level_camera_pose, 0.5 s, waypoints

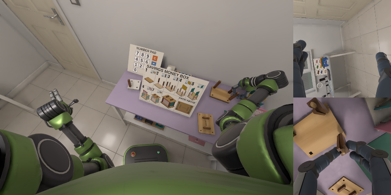R 648 687 409, 8 100 -3, 63 -7 -78, 12, tips 0 -11 145, 12 15 147, -12 21 146. L -516 604 313, -58 44 69, 28 90 -34, 126, tips 0 75 145, 12 -74 147, -12 -74 147. Base. Head -4 61. Camera 806, 0 87 49, 100 0 0
R662672352508600497563493422012t500500500i500500500m500500500 L371651328442544569528590466126t500500500i500500500m500500500 B500500500 E500500

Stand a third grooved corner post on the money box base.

R662673352508600497563493422000t500505498i500493498
